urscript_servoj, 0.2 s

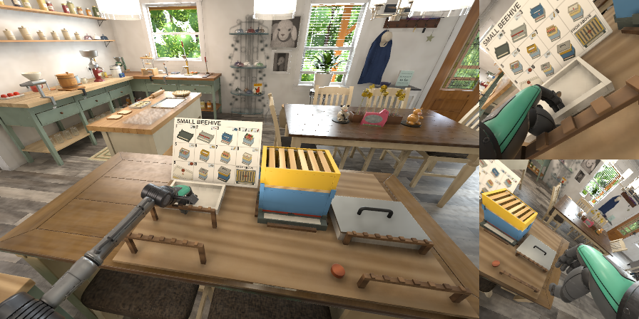R joints 64 101 -30 117 97 -83 22, 366 -405 1350, 0 0 -100, 100 -1 0, 34, tips 15 22 124, 21 72 125, 4 72 125, -13 72 122, -27 74 109. L joints 22 32 -20 82 25 -51 17, 587 305 943, 14 0 -99, -99 -2 -14, 27, tips 15 -26 124, 24 -68 125, 6 -68 125, -9 -40 66, -21 -39 59. Torso joints 421. Base. Head 9 32. Camera 91 14 1502, 83 14 -53, 16 -99 0
servoj([1.1125, 1.7584, -0.5303, 2.0393, 1.6928, -1.4424, 0.3773]) # right
rq_move(164) # right
set_thumb([0.015, 0.022, 0.124]) # right
set_index([0.021, 0.072, 0.125]) # right
set_middle([0.004, 0.072, 0.125]) # right
set_ring([-0.013, 0.072, 0.122]) # right
set_little([-0.027, 0.074, 0.109]) # right
servoj([0.3855, 0.5628, -0.3425, 1.4311, 0.4277, -0.8843, 0.2943]) # left
rq_move(183) # left
set_thumb([0.015, -0.026, 0.124]) # left
set_index([0.024, -0.068, 0.125]) # left
set_middle([0.006, -0.068, 0.125]) # left
set_ring([-0.009, -0.040, 0.066]) # left
set_little([-0.021, -0.039, 0.059]) # left
set_torso([0.421])
set_base([0.000, 0.000, 0.0000])
set_head([0.1614, 0.5575])

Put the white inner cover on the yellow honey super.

set_middle([0.004, 0.071, 0.125]) # right
set_ring([-0.013, 0.071, 0.122]) # right
rq_move(202) # left
set_thumb([0.015, -0.030, 0.124]) # left
set_index([0.024, -0.063, 0.125]) # left
set_middle([0.006, -0.063, 0.125]) # left
set_ring([-0.010, -0.040, 0.066]) # left
set_little([-0.021, -0.039, 0.060]) # left
set_base([0.000, 0.000, 0.0003])
